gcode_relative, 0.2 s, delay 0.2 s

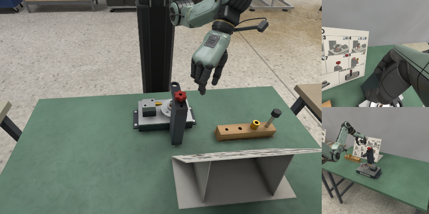R 733 53 288, 11 7 -99, 58 -81 1, 31, tips 19 22 148, 20 90 150, 8 53 89, -13 48 80. Base. Camera 1158 -185 677, -67 12 -73, 16 99 2

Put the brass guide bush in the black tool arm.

G91 G1 X1.4 Y45.9 Z-7.8 A2.4 B-3.1 C1.6 S29.5
M100 (thumb) 0.0 -2.2 -0.5
M100 (index) -0.2 2.3 1.0
